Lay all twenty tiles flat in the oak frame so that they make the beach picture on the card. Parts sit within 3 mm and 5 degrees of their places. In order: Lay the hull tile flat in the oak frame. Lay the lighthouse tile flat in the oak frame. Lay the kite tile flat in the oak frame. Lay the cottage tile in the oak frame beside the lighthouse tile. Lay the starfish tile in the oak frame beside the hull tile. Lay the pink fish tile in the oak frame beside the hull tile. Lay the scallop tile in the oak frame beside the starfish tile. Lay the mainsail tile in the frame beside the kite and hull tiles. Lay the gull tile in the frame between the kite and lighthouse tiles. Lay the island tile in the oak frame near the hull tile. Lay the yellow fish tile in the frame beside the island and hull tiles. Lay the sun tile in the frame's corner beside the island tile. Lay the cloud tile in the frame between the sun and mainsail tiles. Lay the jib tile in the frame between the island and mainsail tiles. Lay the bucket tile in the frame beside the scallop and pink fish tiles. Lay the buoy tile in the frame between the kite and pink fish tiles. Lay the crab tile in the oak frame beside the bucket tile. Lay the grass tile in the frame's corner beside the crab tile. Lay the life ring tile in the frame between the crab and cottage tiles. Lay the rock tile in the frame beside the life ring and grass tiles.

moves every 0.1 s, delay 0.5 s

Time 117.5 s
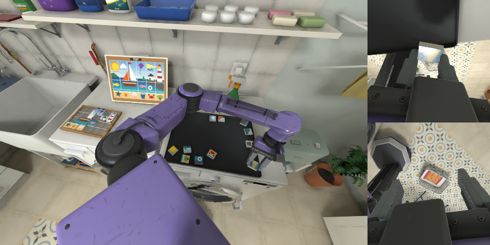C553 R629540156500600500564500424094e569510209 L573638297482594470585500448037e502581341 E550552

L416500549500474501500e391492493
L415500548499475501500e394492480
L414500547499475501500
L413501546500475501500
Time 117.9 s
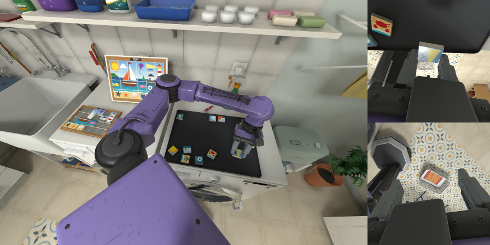C553 R629540156500600500564500424094e569510209 L554633309489594466595499468037e480579351 E550552

L412501545500475501500
L412501543500475501500
L411500542499475501500e433490437
L411500541500475501500
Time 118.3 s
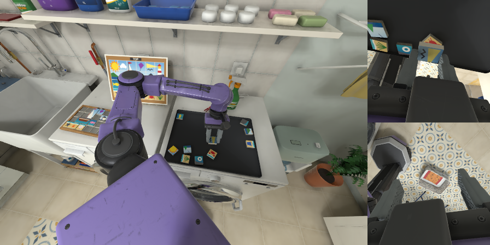C553 R629539156500600500564500424094e569510209 L529632325499594465600499495037e446576351 E550552

L409500540500475501500
L408500538500475501500
L407501537500475501500
L407501535500475501500
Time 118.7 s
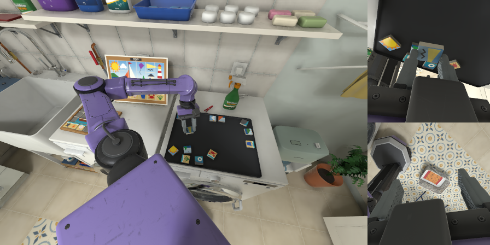C553 R629540156500600500564500424094e569510209 L502633339509593465598499522037e416574336 E550552

L406501534500475501500
L405502532500475501500e488498466
L404505531500474501500e492501475
L403508529500474501500e495503484
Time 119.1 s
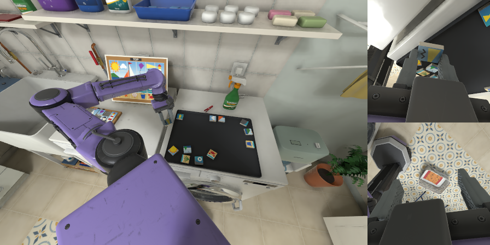C553 R629540156500600500564500424094e569510209 L478633350517593468590499544037e400571316 E550552

L403512528500474501500e497507490
L403515526500474501500e499509498
L404518523500475502500e502509506
L408519521500476502500e503510514
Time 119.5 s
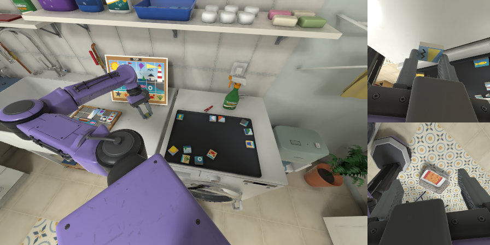C553 R629540156500600500564500424094e569510209 L446633363526593474572499569037e394570303 E550552

L420517517500479502500e506511518
L435513513501482502500
L456509508501488502500
L473506505501493501500
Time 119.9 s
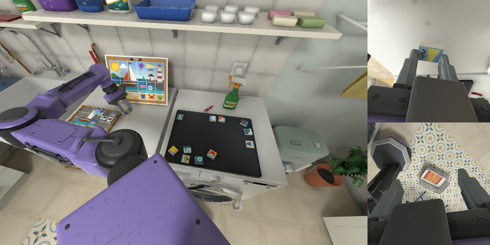C553 R629540156500600500564500424094e569510209 L416636371532593482550500587037e393572299 E550552

L487503503
L494501501
L497500500500499501500
hold
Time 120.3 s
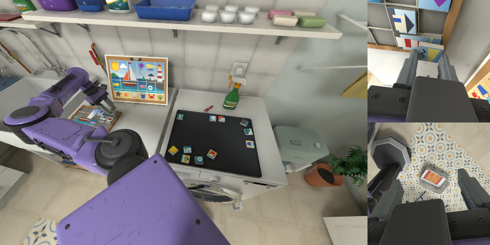C553 R629540156500600500564500424094e569510209 L391641377535593489528500596037e394575304 E550552

hold
hold
L501501500
L501503500
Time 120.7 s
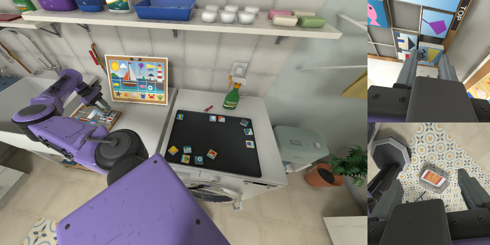C553 R629540156500600500564500424094e569510209 L384642378535593492522500597037e395576306 E550552

L501506500
L500508500
L500508500
L500506500
L500504500
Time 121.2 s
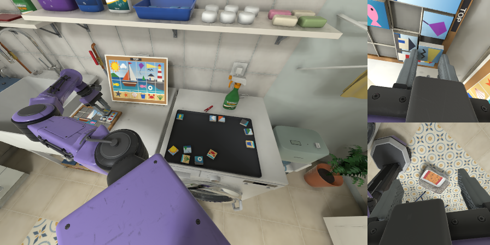C553 R629540156500600500564500424094e569510209 L383643378534594492522500598037e395576306 E550552

hold
L500501500
L500500500500500500510
L500500500500500500507
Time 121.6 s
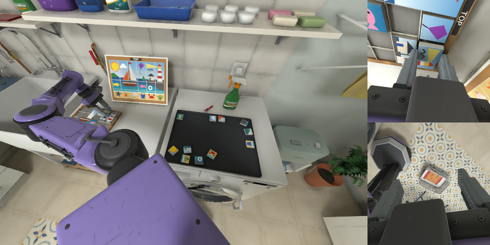C553 R629540156500600500564500424094e569510209 L384645378535593492522500598037e395576306 E550552

hold
hold
hold
hold
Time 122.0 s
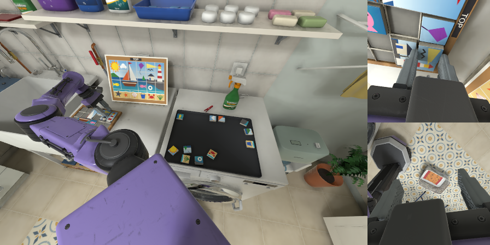C553 R629540156500600500564500424094e569510209 L384646378535594492522500598037e395577307 E550552

hold
hold
hold
L500500500500500500493
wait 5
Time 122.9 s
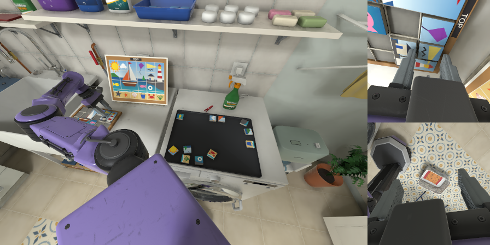C553 R629540156500600500564500424094e569510209 L384646378535594492522500598044e395577307 E550552

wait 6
L500499500500500500507
hold
hold
L500500500
hold
hold
L500493500
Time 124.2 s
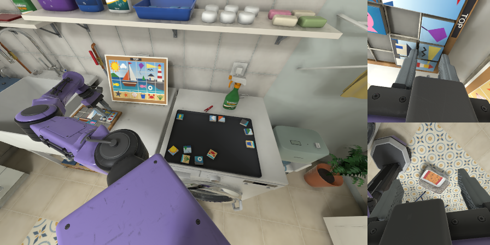C553 R629540156500600500564500424094e569510209 L384646379535594492522500598044e395577307 E550552

L501486500
L505477499500502500500
L511472497500505501500
L525472495501511502500e495489486
L540475492501517504504
L558482489502524505500
L572489487503530507500
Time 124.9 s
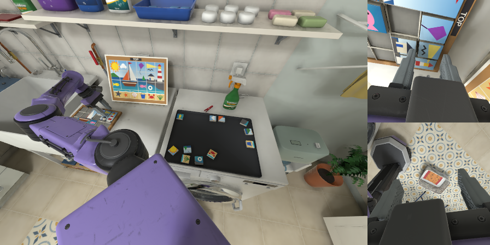C553 R629540156500600500564500424094e569510209 L384644379535594492522500598044e395576306 E550552

L582495485504535507500e498495492
L588498485505537507500e500499500
L589500484506538506500e502502507
L590500485507538506500e504502514
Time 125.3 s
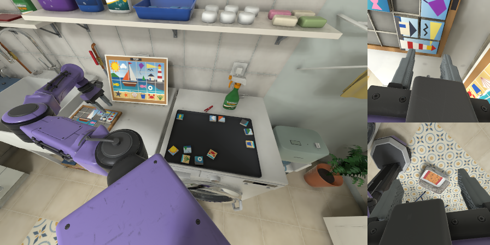C553 R629540156500600500564500424094e569510209 L388637378533594490528500596045e394572303 E550552

L590500485507538505500e507503522
L591500486507538504500e510505530
L591500487508538503500
L592500487509538502500
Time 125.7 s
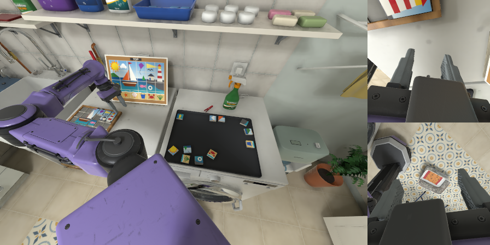C553 R629539156500600500564500424094e569510209 L413633374519597485561500579048e393569299 E550552

L592500487509538501500
L592500487509538501500
L592500487509538500500
L592500487510538499500
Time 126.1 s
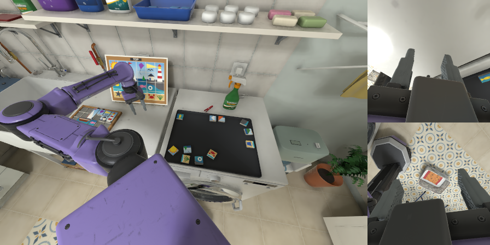C553 R629540156500600500564500424094e569510209 L441633369507599487588501548048e395570305 E550552

L593500487509538497500
L594499487509538496500
L594499487509538495500
L595500487509538495500
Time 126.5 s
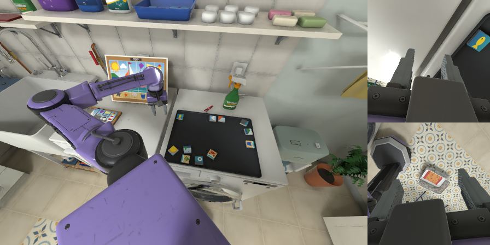C553 R629540156500600500564500424094e569510209 L466633366501600494599500514048e402572320 E550552

L595500487508538494500
L596501486508538493500
L596503486507538492500e572507521
L596506485506538491500e572512514
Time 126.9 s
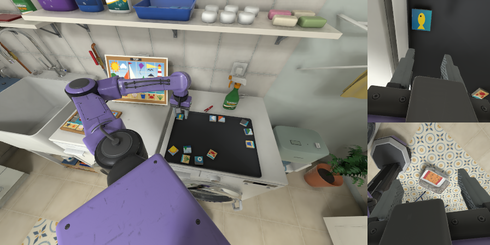C553 R629540156500600500564500424094e569510209 L499633362501600505595500468048e417574337 E550552

L596510485505538491500e571516508
L596513485504538490500e570518502
L594517485503537490500e568519496
L589518485503535490500e567522490
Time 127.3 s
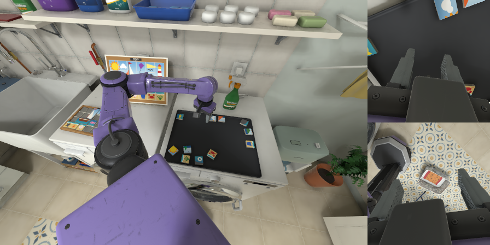C553 R629540156500600500564500424094e569510209 L528634358509599511574501433048e439575349 E550552

L577516487502530491500e558521487
L561513489501524492500
L541509494501516494500
L524505497501510496500
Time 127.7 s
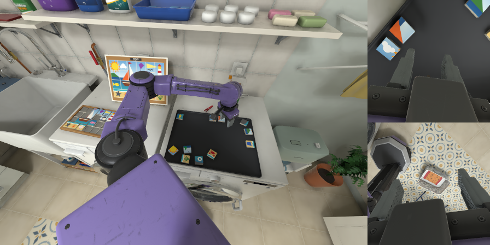C553 R629540156500600500564500424094e569510209 L554635354521597511545500411048e462579353 E550552

L512502500
hold
hold
hold
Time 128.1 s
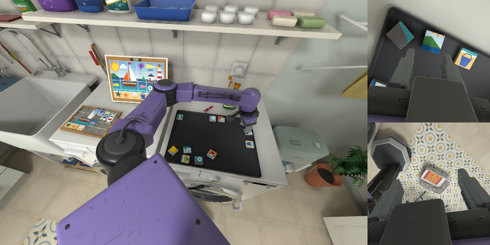C553 R629540156500600500564500424094e569510209 L581641349532595503509500400048e482585350 E550552

hold
L499503501
L499506501
L499511501
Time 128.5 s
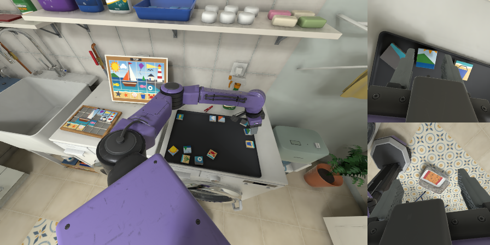C553 R629540156500600500564500424094e569510209 L590642348536593500498500400048e487587348 E550552

L499513501
L499513500
L499511500
L499509500
L500507500
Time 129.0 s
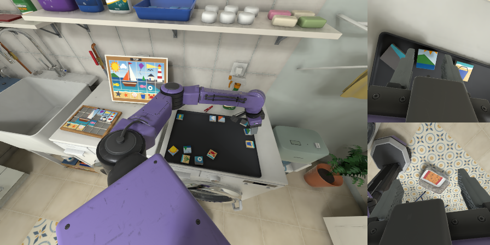C553 R629540156500600500564500424094e569510209 L590643348536593500498500400048e487587348 E550552

hold
hold
L500501500
L499501500500500500460
